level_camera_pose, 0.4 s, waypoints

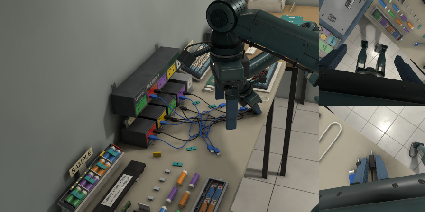R 342 898 1385, 45 87 20, 41 0 -91, 18. L 108 450 711, 0 100 0, -6 0 100, 110. Base. Camera 915, -4 52 85, 100 7 0
R585724596545587520541500409018 L527612428500600500494500600110 B500500500

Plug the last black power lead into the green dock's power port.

R585725596545587520541500409000
